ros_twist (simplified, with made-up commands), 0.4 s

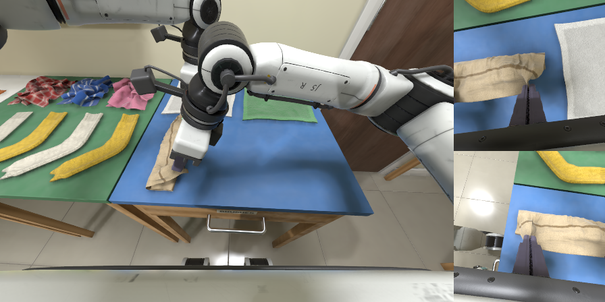R 348 116 871, 2 44 -90, 100 -6 -1, 2. L 527 101 872, 1 20 -98, 100 -6 0, 2. Base. Head 0 52. Camera 145 0 1180, 62 0 -78, 0 -100 0

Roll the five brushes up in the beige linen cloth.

right_twist: {linear: {x: 0.000, y: -0.027, z: -0.054}, angular: {x: 0.00, y: 0.00, z: 0.00}}
right_gripper: {position: 0.000}
left_twist: {linear: {x: -0.002, y: -0.029, z: -0.055}, angular: {x: 0.01, y: 0.00, z: 0.00}}
left_gripper: {position: 0.000}
cmd_vel: {linear: {x: 0.000, y: 0.000}, angular: {z: 0.000}}
head: {pan: 0.00, tilt: 0.00}
